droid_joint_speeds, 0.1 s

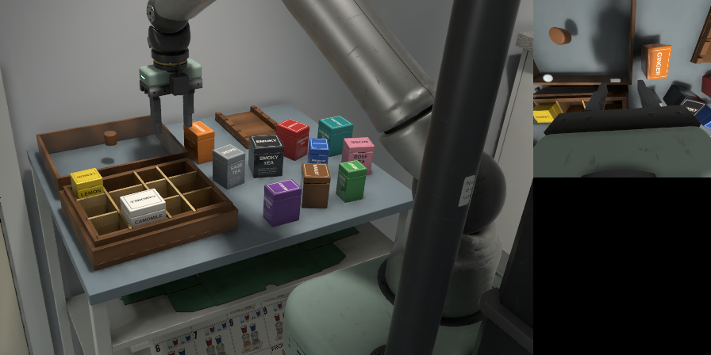R joints -30 42 -20 81 16 59 1, 615 175 107, 0 0 -100, 8 -100 0, 55. Torso joints 476. Base. Camera -416 553 620, 75 -44 -50, -48 -88 4

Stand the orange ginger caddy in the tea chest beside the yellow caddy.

[0.34, 0.12, 0.05, -0.19, 0.01, 0.05, -0.33, 0.50, 0.000, 0.000, 0.000, 0.00]
